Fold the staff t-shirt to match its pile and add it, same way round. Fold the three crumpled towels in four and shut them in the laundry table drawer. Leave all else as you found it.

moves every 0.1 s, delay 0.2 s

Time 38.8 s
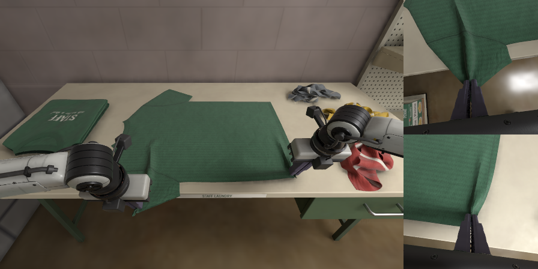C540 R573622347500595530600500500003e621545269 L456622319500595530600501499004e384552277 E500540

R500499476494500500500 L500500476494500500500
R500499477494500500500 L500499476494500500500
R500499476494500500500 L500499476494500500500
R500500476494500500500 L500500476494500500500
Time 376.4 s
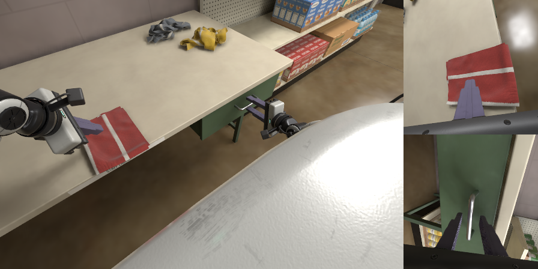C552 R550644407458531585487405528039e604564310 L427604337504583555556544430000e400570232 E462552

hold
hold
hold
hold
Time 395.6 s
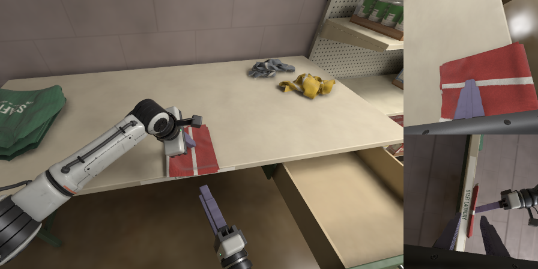C544 R500627323461491592502400491043e591607233 L492622365529583547516544412000e422576278 E490544

L500506499
L500500500
hold
hold
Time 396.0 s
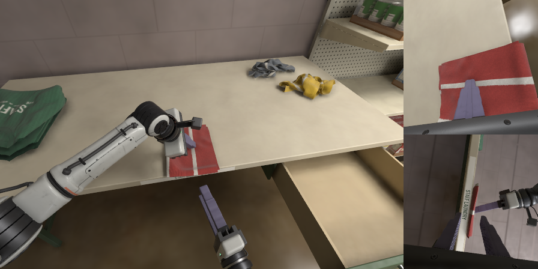C544 R500627323461491592502400491043e591607234 L492623365529583548516545412000e422577278 E490544

hold
hold
hold
R498498506498501500500 L499501500
R495496511497501499500
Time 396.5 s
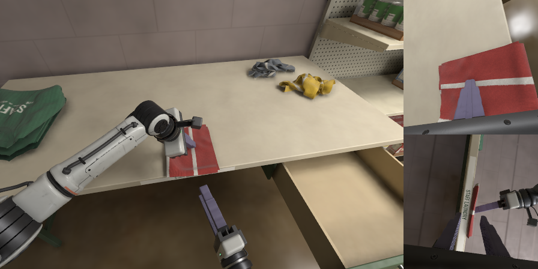C544 R500627323461491592502400491043e591607233 L492623365529583547516544412000e422576278 E490544

R494495513496501499500
R495495513496502499500
R494496513496502499500
R494496514497502500500
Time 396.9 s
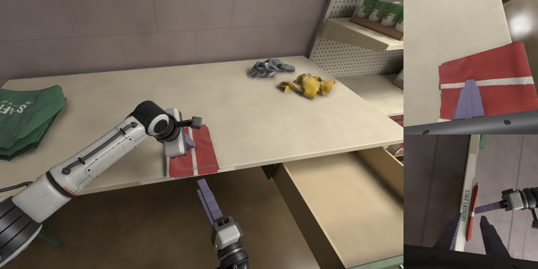C544 R498625328463497593500400497043e587608233 L491623365529583547516544412000e422576278 E490544

R494494516498501500500
R495494517
R496496511
hold
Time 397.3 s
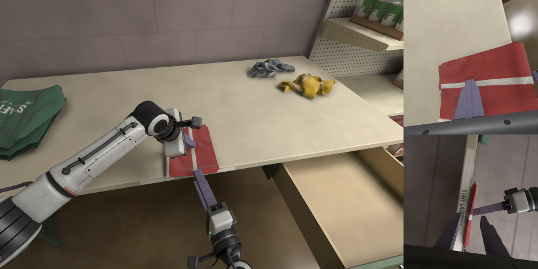C544 R495623335465500594500400500043e583610236 L491623365529583547516544412000e422577278 E490544

hold
R500500500
hold
L500501498
L500502497
L501502494
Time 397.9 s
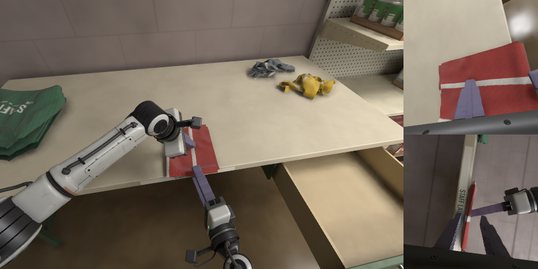C544 R495622336465500594500400500043e583610236 L491623364529583547516544412000e422577277 E490544

L502502492
L502502491
L502502490
L502502490
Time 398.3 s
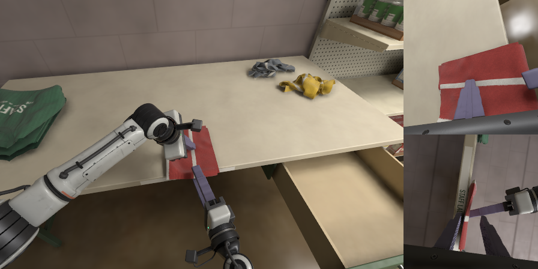C544 R495622336465500594500400500043e583610236 L492623362529583547517545412000e420578276 E490544

L502502491
L503502491
L503502491
L502502494
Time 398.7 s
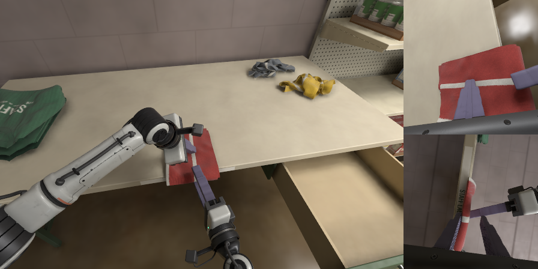C544 R495622336465500594500400500043e583610236 L492623359529583548517545412000e419579275 E490544

hold
hold
R500500500500500500496 L499497499
L498492498
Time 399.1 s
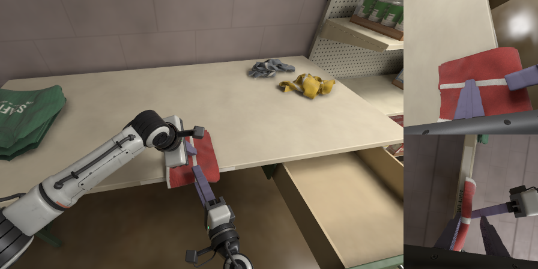C544 R495622336465500594500400500043e583610236 L493623357529583548517545412000e419579275 E490544

R500501500 L497488499
R500501500500500500496 L497487500
R500501500 L497488500
R500502501500500500496 L496488500
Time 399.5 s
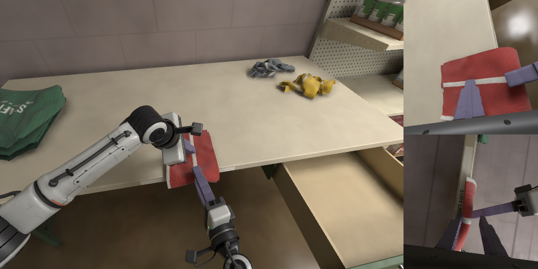C544 R495623336465500594500400500035e583610236 L491619356529583547516544412000e417578275 E490544

L488486498
R500502500500500500496 L479484496
L474484496
R500502500500500500496 L474484496
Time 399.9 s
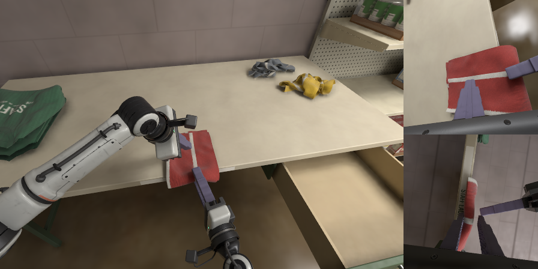C544 R495623336465500594500400500027e582610236 L486613355529583547517544412000e413576275 E490544

R500502500 L474483496
R500501500500500500496 L474483496
R500501500 L474483496
R500502500500500500496 L474484496
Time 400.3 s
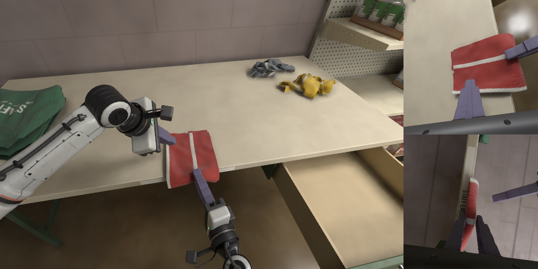C544 R495624336465500594500400500019e582610236 L474605354529583547516544412000e404573272 E490544

R500502500 L474484496
R500502500500500500496 L475484496
L475483496
R500501500500500500496 L475484496
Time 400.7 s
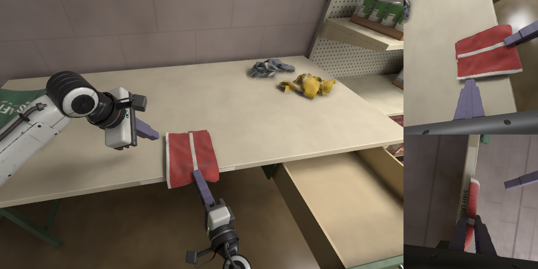C544 R495625336465500594500400500014e582610236 L464599352529583547517544412000e398571269 E490544

R500501500 L474483496
R500501500500500500497 L474483496499500500500
L474484496
L476485496
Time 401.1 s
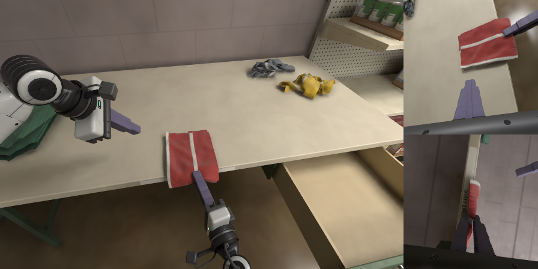C544 R495625336465500594500400500010e582610237 L451590350529583547516544412000e390566265 E490544

L485491497
R500500500500500500497
hold
R500500500500500500497
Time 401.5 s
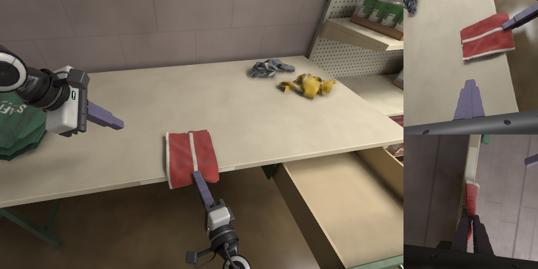C544 R495625336465500594500400500005e582610237 L445586349529584546516543411000e386564262 E490544

hold
hold
hold
hold
R500500500500500500506
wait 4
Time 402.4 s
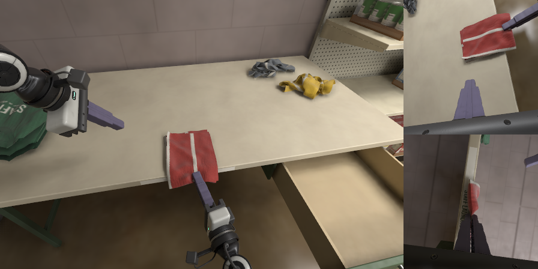C544 R495625336465500594500400500003e582610237 L445586349529584546516543411000e386564263 E490544

hold
hold
R500489503497500499500
R500479506495501499500
R499474506494501499500
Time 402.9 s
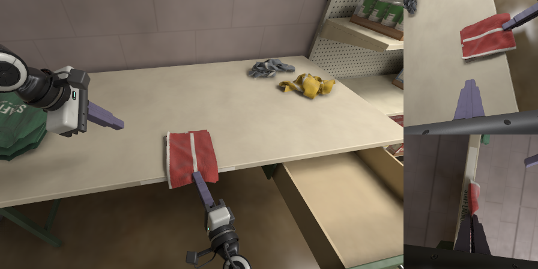C544 R495625336465501594500400501003e582610236 L445586349529584546516543411000e386564263 E490544

R499474506495500499500
R499474506495500499500
R500474507494500499500
R500476509493501499500
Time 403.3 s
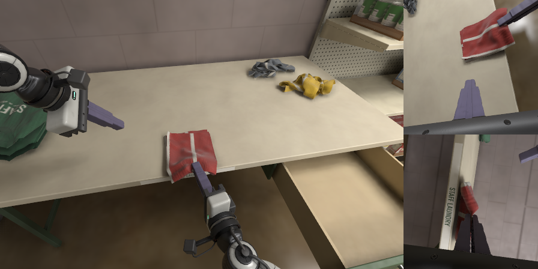C544 R495615339465508593498400508003e582610236 L445586349529584546516543411000e386564263 E490544

R500478511493502499500
R500478511493502499500
R500478511493502499500
R500478512493501499500
